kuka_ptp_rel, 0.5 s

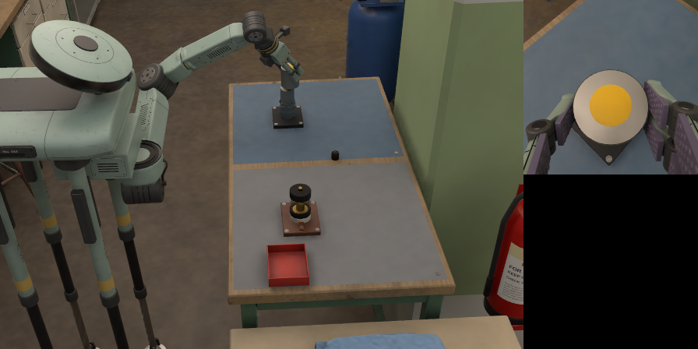R joints -93 109 59 91 96 95 -46, 648 423 191, 41 42 -81, 71 -70 0, 59. Torso joints 552. Base. Camera 611 -1439 1196, -3 79 -61, 100 1 -3

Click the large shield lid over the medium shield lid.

PTP_REL {A1 -1.18, A2 -1.04, A3 -0.17, A4 1.29, A5 0.46, A6 -0.13, A7 -0.15}
GRIP(47.5)
